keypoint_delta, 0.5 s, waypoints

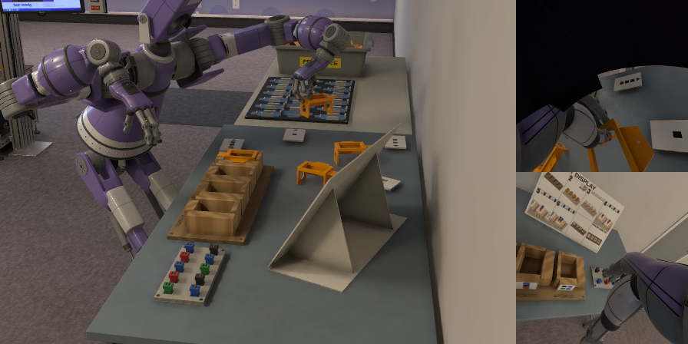R -297 595 1648, 0 100 0, 76 0 -65, 96, tips 15 -12 123, 21 106 124, 4 106 125, -13 107 122. L 152 664 2183, 0 100 1, 92 -1 38, 6, tips 15 -36 125, 23 -57 126, 6 -57 125, -11 -43 56. Base. Camera 843, 0 39 92, 100 0 0

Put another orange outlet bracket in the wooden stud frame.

R500500500t500500500i500500500m500500500r500500500 L459501422487501506512500492t501482494i499508497m500508496r500500500 B500500500
